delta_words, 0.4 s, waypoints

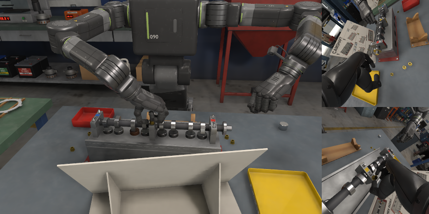R -39 421 614, -2 100 0, 97 2 24, 9, tips 18 30 106, 18 64 108, 7 44 69, -10 41 62, -22 40 56. L 316 400 638, 0 100 0, 92 0 39, 12, tips 17 -28 106, 17 -66 108, 6 -44 74, -10 -41 66, -21 -39 59. Base. Camera 582, -1 50 86, 100 2 0

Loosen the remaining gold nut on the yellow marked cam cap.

R left 1 cw 39 tipright 1 open 1t500500500i500500500m499500505r500500503l500500502 L down 1 tipaway 0 close 1t500500500i500500500m500500500r500500500l500500499 B500500500
